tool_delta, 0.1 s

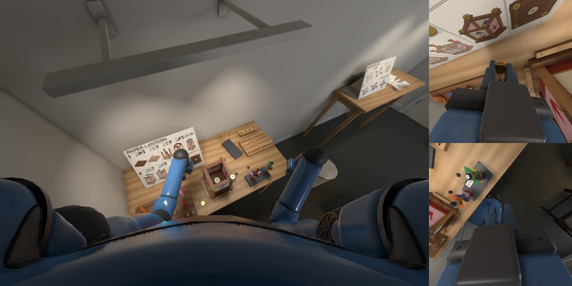R 393 708 269, 6 99 9, 98 -4 -22, 18. L -174 886 342, 0 100 0, 99 0 -12, 23. Base. Camera 965, 0 84 54, 100 0 0

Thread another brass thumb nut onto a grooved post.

R500500500 L522524461500500483477 B500500500
